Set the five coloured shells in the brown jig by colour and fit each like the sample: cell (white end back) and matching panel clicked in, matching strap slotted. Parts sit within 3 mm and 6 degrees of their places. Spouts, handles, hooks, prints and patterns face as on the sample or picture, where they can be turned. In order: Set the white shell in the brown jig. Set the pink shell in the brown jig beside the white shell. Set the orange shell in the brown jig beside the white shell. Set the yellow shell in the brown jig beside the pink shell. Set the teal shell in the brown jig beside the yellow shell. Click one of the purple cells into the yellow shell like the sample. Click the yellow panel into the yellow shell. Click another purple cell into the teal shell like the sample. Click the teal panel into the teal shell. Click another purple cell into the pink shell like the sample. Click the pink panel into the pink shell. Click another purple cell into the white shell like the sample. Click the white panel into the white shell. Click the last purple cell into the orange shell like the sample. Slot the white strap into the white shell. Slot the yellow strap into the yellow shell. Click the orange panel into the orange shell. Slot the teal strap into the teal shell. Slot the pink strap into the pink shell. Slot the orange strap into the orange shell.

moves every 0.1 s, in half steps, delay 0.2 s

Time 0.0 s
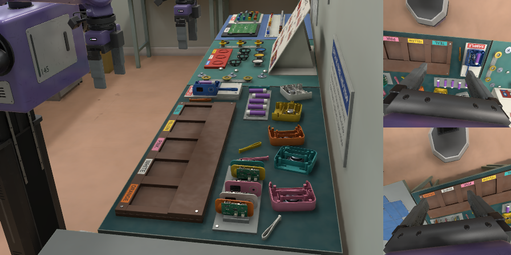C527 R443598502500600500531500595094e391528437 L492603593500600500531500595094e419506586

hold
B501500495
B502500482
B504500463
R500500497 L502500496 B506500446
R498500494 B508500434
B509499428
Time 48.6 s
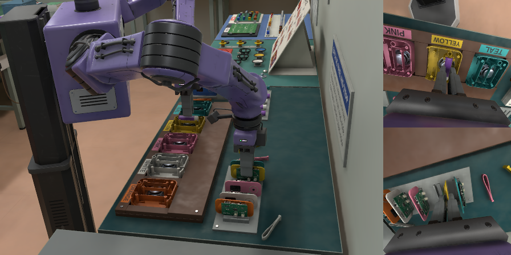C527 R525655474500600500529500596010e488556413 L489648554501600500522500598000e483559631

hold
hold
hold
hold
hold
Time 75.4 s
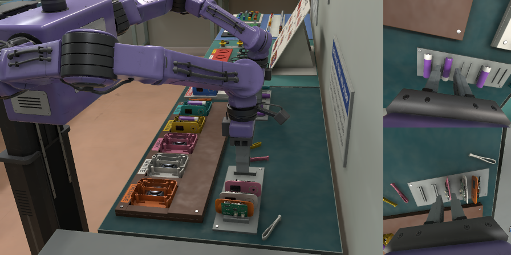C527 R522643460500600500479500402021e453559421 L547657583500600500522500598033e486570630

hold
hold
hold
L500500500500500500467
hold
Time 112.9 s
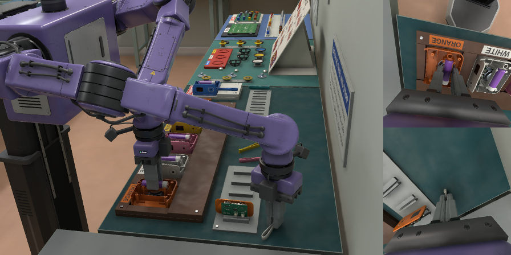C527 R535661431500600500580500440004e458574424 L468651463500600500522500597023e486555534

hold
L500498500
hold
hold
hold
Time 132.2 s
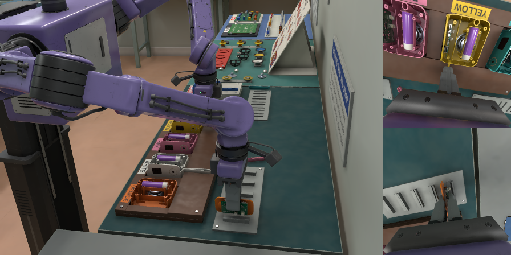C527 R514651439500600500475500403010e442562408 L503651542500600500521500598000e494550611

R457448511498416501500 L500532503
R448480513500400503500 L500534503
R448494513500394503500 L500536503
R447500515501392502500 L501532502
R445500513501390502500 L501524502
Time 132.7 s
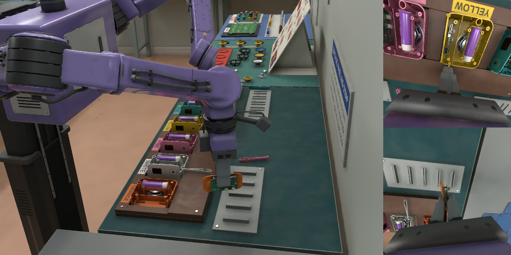C527 R506638441501600500521500402010e435555405 L503654542500600500521500598000e495551610

R445502513500390500500 L501500502e498502504
R448502513498390501500 L504472507501496502500e487490519
R448502513500392503500 L518446530500474500500e466480546
R444498514500392503500 L536424556500448500500e447474570
R439498516501390502500 L549436584499418498500e437484586
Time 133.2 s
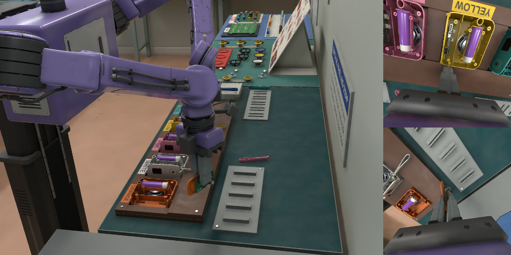C527 R496639443500600500582500442010e428553402 L503653542500600500520500598000e494550612

R439498516500390500500 L561462604500400500518e437500586
R442500513500390500500 L568486615500390500500e439512582
R445502513500392500500 L575498620501386502500e444518570
R444500512501392502500 L575500623501384502500e447520562
R442500513500392503500 L574500621500382500500e452520552
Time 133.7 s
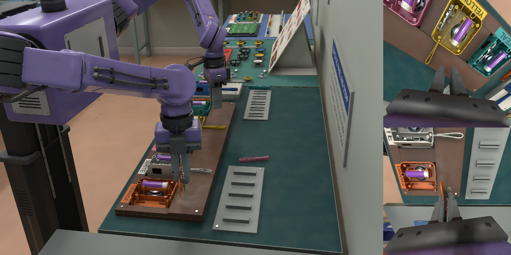C527 R484639446500600500599500512010e422551399 L514643559500600500465501594018e482550628

R441500514500390503500 L572500623500382500500e457516542
R442502513498392501500 L572500623502384499500e465514533
R447504512500398500500 L575502623501384502500e476508521
R451508511500406500500 L575500623503384500500e483506514
R458520510501420502500 L574500621501382502500e494502505
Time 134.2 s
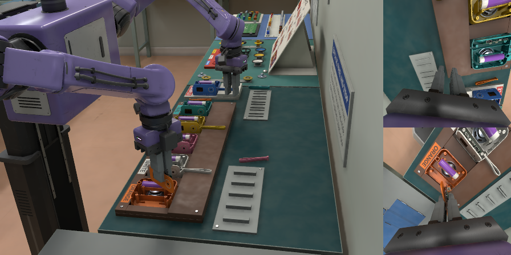C527 R473639449500600500565500576010e415550397 L528643583500600499409500542018e474553637

R467532508501436502500 L574500621502384499500e499494498
R478540506500460503500 L574500621502384499500e508490491
R490540504 L574502621502384499500e523472472
R496530501 L572500623503384500500e542458448
L574502621503386500500e556454427
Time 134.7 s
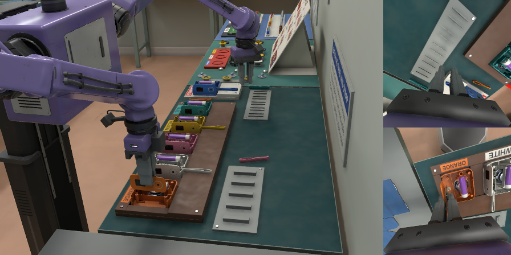C527 R466643451500600500524500597010e414551396 L543643606500600499406500465018e474552636

L571506616502392499500e567468421
L566514604502402499500e569498427
L551538577500426497500e564520439
L535560552502452499500e556536449
L517566525502476499500e544532459
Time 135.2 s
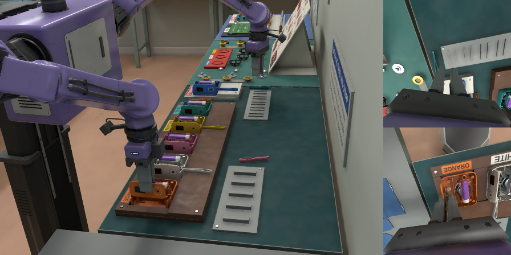C527 R466646451499600500522500597010e415552397 L556645629499600499455499411018e486548623

L506558510502490499500e533526468
L501538502e521516479
hold
R500500500
hold
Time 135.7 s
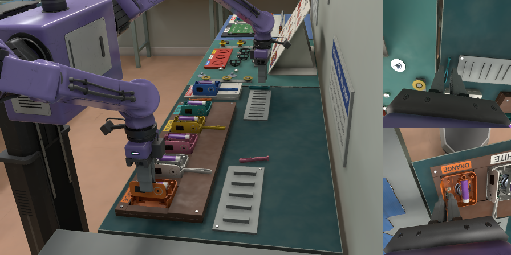C527 R466646451499600500523500597010e415552397 L559655633500600500470500405018e492553617

hold
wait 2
R500504500501498504500
R500510500502496509500
R501518502
R500522503502498506500
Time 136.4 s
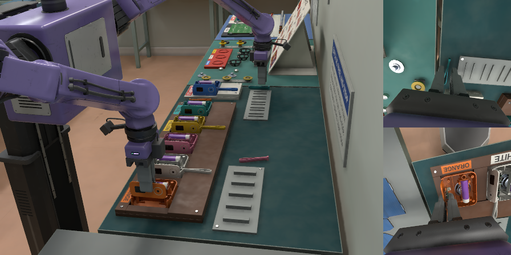C527 R466647451499600500522500598010e416552397 L559656633500600500469500405018e492553617

R503518500
hold
R502508499499500496500
R502508499496500490500
hold
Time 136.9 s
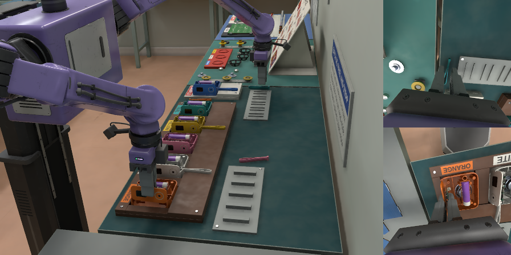C527 R466650451495600501521500598010e419553397 L559656633500600500469500405018e492553617

R500504500499500493500
hold
hold
hold
hold
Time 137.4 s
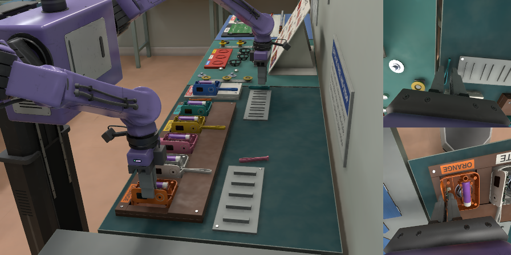C527 R466651451500600500521500598010e418553397 L559656633500600500469500405018e492553617

hold
R500508500 L502506499
R500514500 L503512497
R500522500 L505520496e512512487
R500524500 L503522497e514512483
R500526500 L502522499e515512481
R500526500 L500518500e511508485
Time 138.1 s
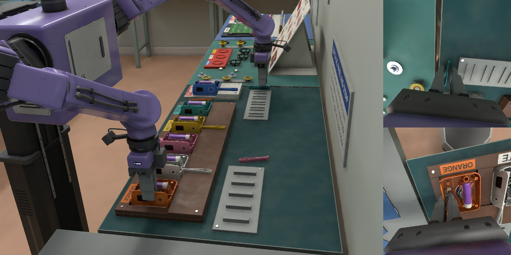C527 R466653451500600500521500598010e419554397 L560658633500600500469500405018e494555615

R502528499 L503514500e508506488
R502526499 Le508504488
R500516500 L504506499
R500506500
R500504500
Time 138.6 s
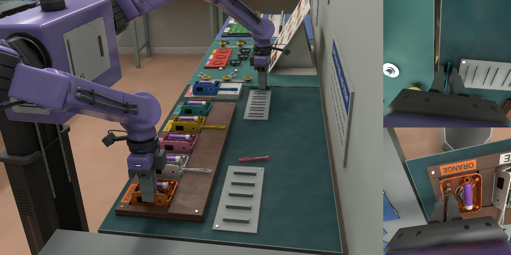C527 R466654451500600500521500598010e419554397 L560661633500600500469500405018e496556613

hold
hold
L500500500500500500482
hold
hold
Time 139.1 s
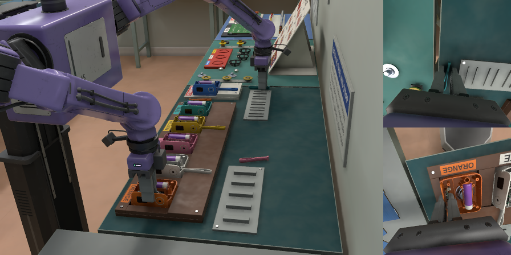C527 R466653451500600500521500598010e419554397 L560661633500600500469500405006e496556612

hold
R500504500500500500511
hold
hold
hold
hold
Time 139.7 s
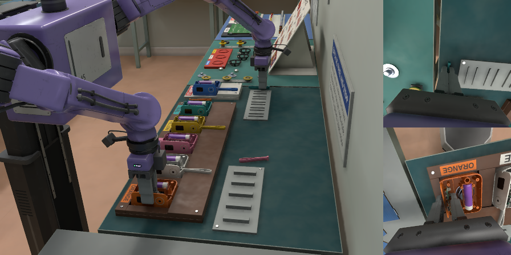C527 R466654451500600500521500598021e419555397 L560661633500600500469500405005e496556612

hold
R503474500 L500472500500502500500
R507450505500506500500 L497442497500506500500
R527436519500532500500 L491406489500518500500e477426488
R550442536500562500497 L479390476500532500500
R572462552500588500500 L463410458500560500500
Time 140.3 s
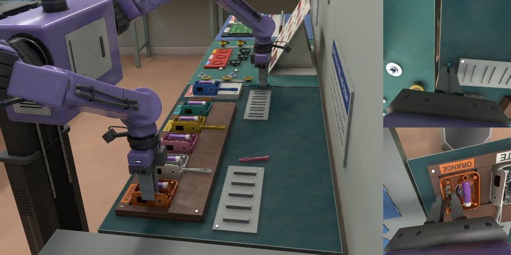C527 R467648451500600500525500597021e418552397 L560655633500600500467500406005e494551612

R587480560500600500500 L450444440501584502500
R590492564500606500500 L440476428501604502500
R593498567502608499500 L436492423501612502500e455450515
R593500567500610497500 L433496420498616501500e456462522
R592500566500610497500 L433498420498616501500e457470527
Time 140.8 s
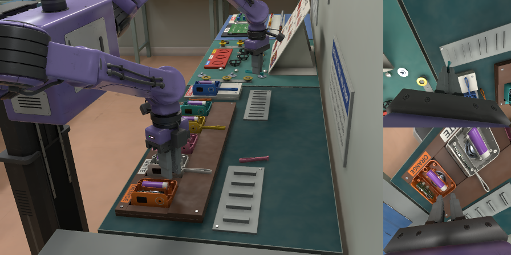C527 R483643462499600499578501563018e434551406 L551643622501600501424501436005e486535611

R592500566500610497500 L433500420498616501500e462474523
R592500566500610497500 L433502420498616501500e463478522
R593502565500610497500 L435500419500614500500e467484520
R590502564500610497500 L433500420501614502500e469488522
R593500565500610497500 L435500422500614500500
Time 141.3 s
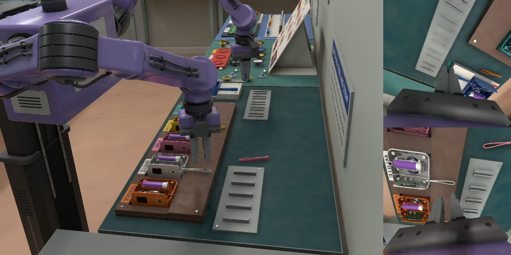C527 R501643475499600500600501494018e450555418 L538643606500600500400500509005e478529616

R592500566500610497500 L435500422500614503500
R593500565500610497500 L435500422498614501500e479500521
R593502565500610497500 L435500422500614503500e484504522
R592502563500608497500 L435500422500614500500e487508522
R589504563500608497500 L435500422500614500500e493510519
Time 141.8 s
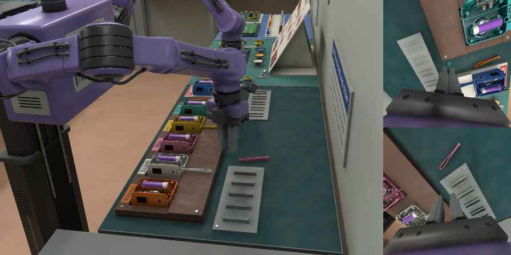C527 R519643488500600500569500428018e461560434 L525643591500600500435500576005e473528619

R587512560499602498500 L437502425500608500500e498512515
R577524552500592500500 L442506431498600501500e505516512
R557546538499568498500 L452516441498586501500e515520505
R535562522500542497500 L461528452498570501500e524522500
R516566510500520497500 L472536468500546500500e529522494
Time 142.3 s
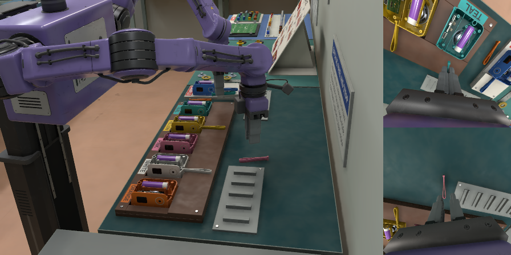C527 R534646499499600500511500401018e468569453 L513643577500600500502500600005e473530622

R508556501 L484540482
R504536499 L493530492
R502518499
hold
hold
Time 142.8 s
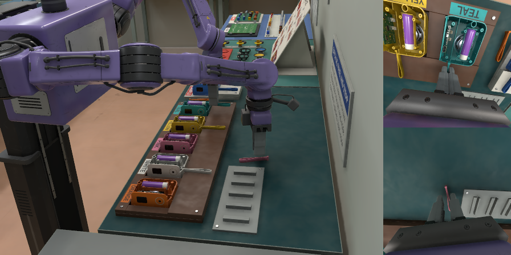C527 R537656500500600500502500400018e469576457 L510650573500600500522500598005e478534621

hold
hold
hold
hold
hold
L500504497
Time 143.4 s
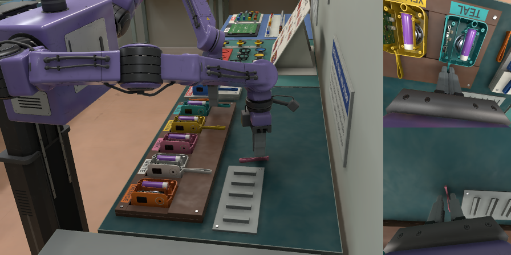C527 R537656500500600500502500400018e469576457 L510650573500600500522500598005e478534621

L500508494
L502512496
L500514497
L500512500
L500510500
L500508500
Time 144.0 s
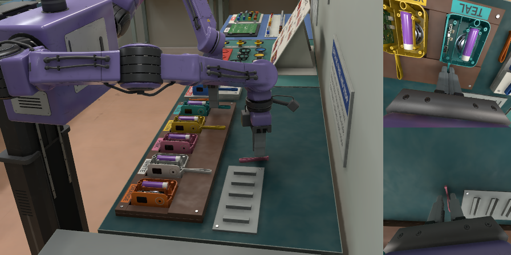C527 R537656500500600500502500400018e469576457 L510652572500600500522500598005e479535619

hold
hold
L500504500
hold
hold
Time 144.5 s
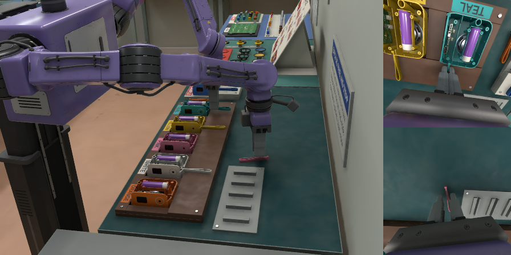C527 R537656500500600500502500400018e469576457 L510653572500600500522500598005e480535619

hold
L500506500
L500508500
L500512500
L500512500
L500512500
hold
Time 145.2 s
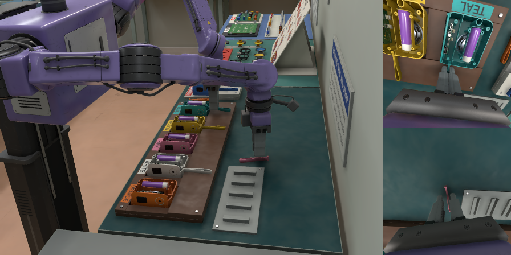C527 R537656500500600500502500400018e469576457 L510653572500600500522500598005e481535618

hold
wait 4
R503508500 L500508503
R504514499 L500510503500500500510
R506522498
R504524499
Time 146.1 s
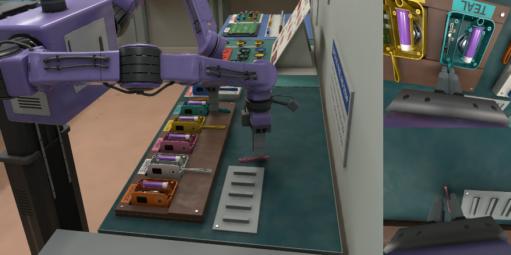C527 R537656500500600500502500400018e469577458 L510654572500600500522500598010e481536618

R502520499
R500518500 L500496500
R500512500 L500482500
R500508500 L500470500e479490516
L500468500
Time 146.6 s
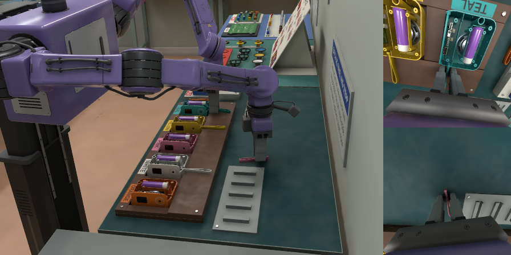C527 R537660500500600500502500400018e469579459 L510655572500600500522500598015e481536618

R500500500500500500482 L497474500500500500486
R500500500
R500500500 L500494500
hold
hold
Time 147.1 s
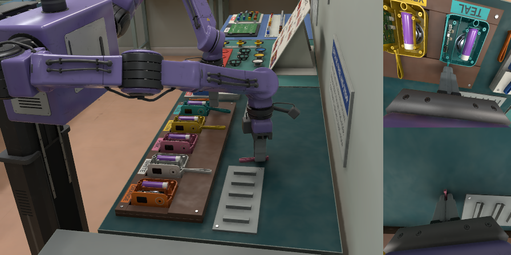C527 R537661500500600500502500400004e469580459 L510650572500600500522500598000e478534620

hold
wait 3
R500474500 L500508500
R499444498500498500500 L500514500
R493408501500488500500 L499520498
R484392503500472500500 L499520498
